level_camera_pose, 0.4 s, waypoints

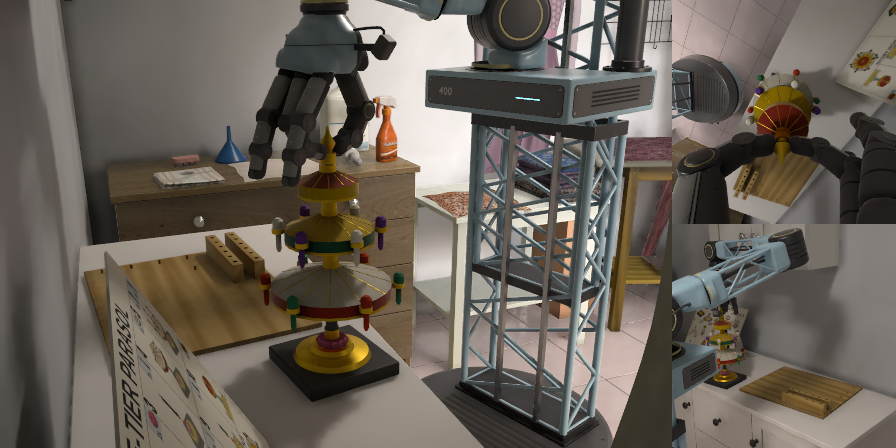R -14 170 847, 0 100 0, -68 0 -74, 14, tips 0 -21 158, 30 95 176, 0 16 160, -30 95 177. Base. Camera 1283, -1 30 95, 100 2 0
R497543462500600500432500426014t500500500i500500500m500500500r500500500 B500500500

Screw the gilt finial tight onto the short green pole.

R496543462501600500401501485000t500504498m500492497
